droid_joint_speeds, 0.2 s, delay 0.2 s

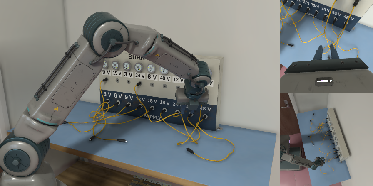R joints 46 33 26 91 31 49 -89, 639 -153 160, 44 44 -78, 70 -71 -1, 26. Torso joints 429. Base. Camera -253 -696 545, 72 63 -29, 66 -75 -2

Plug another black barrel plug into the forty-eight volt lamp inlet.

[0.09, 0.43, 0.05, -0.35, -0.29, 0.47, -0.58, 0.76, 0.000, 0.000, 0.000, 0.00]
